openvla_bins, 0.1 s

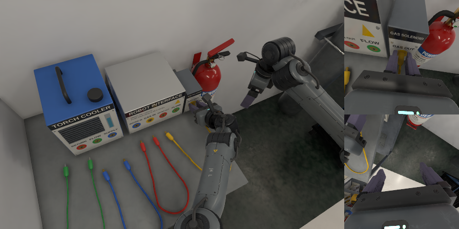R 287 -75 792, -9 52 85, 45 -74 50, 94. L 92 -35 858, -40 -36 84, 89 -35 28, 24. Base. Camera 774, 6 -51 -86

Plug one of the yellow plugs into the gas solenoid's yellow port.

128 128 128 128 128 128 255 128 128 128 128 128 128 98 128 128 128
